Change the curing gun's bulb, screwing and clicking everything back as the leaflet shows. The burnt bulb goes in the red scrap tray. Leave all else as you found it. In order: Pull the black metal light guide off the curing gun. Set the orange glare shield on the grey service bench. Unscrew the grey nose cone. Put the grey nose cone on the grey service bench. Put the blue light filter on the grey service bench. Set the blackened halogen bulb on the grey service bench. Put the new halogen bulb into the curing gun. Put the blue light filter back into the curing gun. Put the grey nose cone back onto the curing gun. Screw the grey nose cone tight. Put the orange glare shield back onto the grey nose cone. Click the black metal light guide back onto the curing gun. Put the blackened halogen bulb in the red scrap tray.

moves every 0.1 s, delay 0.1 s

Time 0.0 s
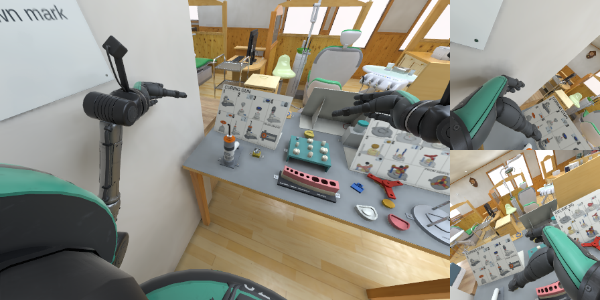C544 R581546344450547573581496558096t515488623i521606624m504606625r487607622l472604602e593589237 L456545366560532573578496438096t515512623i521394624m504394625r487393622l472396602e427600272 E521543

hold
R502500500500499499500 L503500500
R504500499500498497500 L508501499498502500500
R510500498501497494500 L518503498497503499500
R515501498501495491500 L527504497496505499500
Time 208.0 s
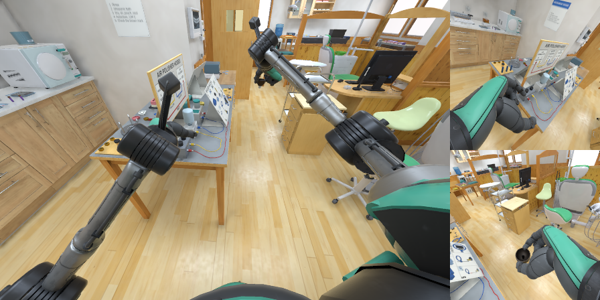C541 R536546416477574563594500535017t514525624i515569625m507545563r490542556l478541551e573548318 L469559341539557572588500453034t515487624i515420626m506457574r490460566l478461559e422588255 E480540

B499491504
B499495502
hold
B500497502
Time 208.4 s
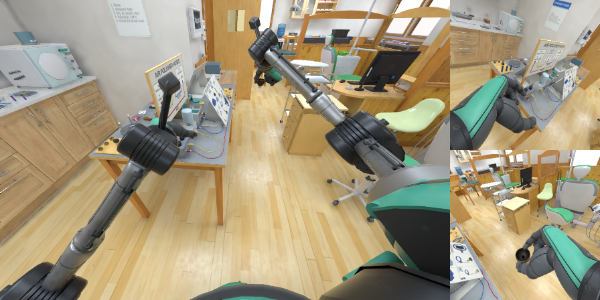C541 R536546416477574563594500535017t514525624i515569625m507545563r490542556l478541551e573548318 L469559341539557572588500453034t515487624i515420626m506457574r490460566l478461559e421588255 E480540

B501494503
B501490505
B501486506
B502481509
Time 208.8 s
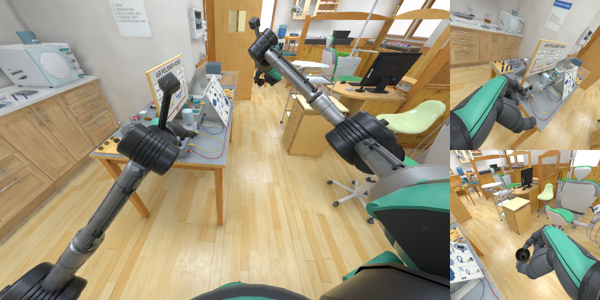C541 R537545417477574563594499535017t514525624i515569625m507545563r490542556l478541551e574548319 L469559341539557572588499453034t515487624i515420626m506457574r490460566l478461559e423588255 E480540

B502477510
B502473512
B503469514
B504465516
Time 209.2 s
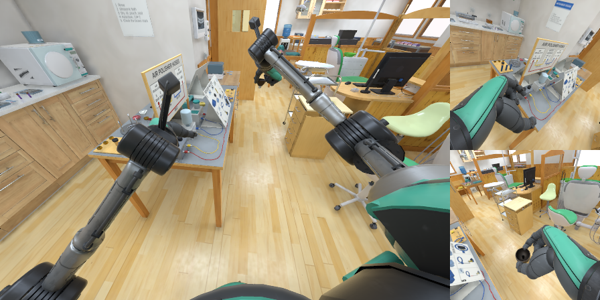C541 R537545417477574563594499535017t514525624i515569625m507545563r490542556l478541551e574548318 L469559341539557572588500453034t515487624i515420626m506457574r490460566l478461559e422588255 E480540

B504461518
B504458519
B504455521
B504452522
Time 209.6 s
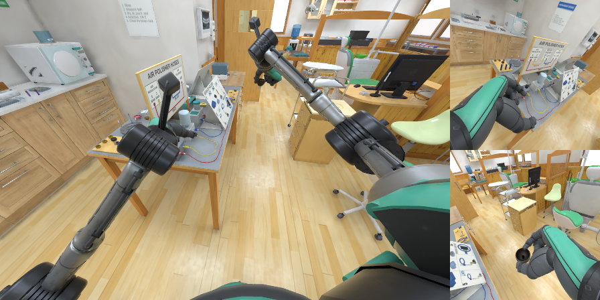C541 R537545417477574563594499535017t514525624i515569625m507545563r490542556l478541551e573548318 L469559341539557572588500453034t515487624i515420626m506457574r490460566l478461559e422588255 E480540

B505449524
B506446525
B506444526
B506442526
